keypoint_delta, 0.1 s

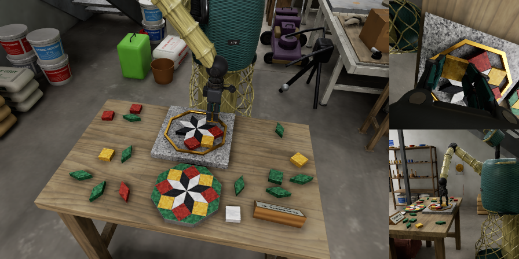R 87 756 897, -1 100 0, -19 0 -98, 49. Base. Camera 852, 0 69 72, 100 -1 0

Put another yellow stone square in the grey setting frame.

R501508500498500491501500511 B500500500
